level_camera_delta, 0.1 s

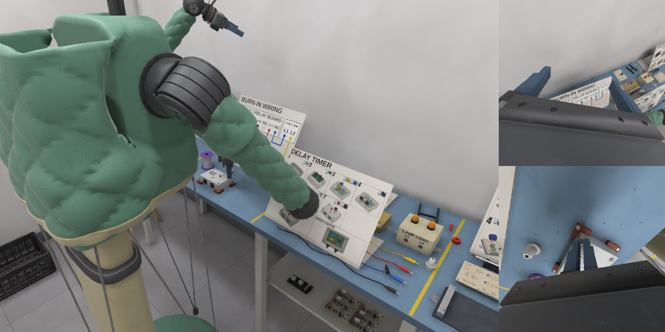R -101 786 1318, 1 100 1, 0 1 -100, 8. L -52 184 1527, 83 51 25, 23 9 -97, 110. Base. Camera 840, 0 49 87, 100 1 0

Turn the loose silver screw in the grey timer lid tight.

R500501498499530501510 L500500500500500500500 B500500500
